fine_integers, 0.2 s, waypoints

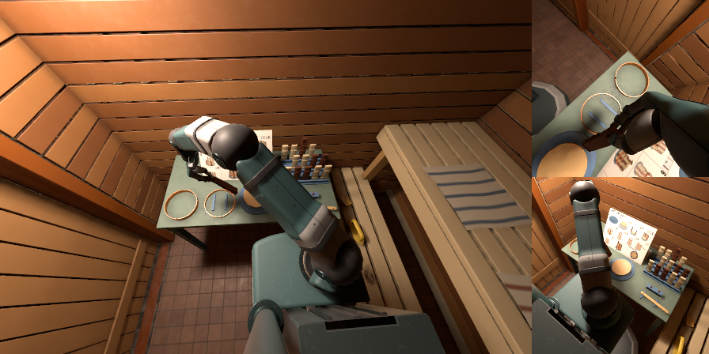R 457 399 1051, -2 -62 -78, -1 78 -62, 5, tips 15 35 124, 24 55 125, 6 56 125. Base. Head -4 58. Camera 9 169 1744, 53 -4 -85, -7 -100 0
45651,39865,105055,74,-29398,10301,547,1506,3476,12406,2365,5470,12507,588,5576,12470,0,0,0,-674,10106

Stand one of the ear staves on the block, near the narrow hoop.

45680,40135,100262,127,-29486,10270,0,1622,4694,12006,2211,4737,12226,553,5007,12201,2,0,-1,-676,10106
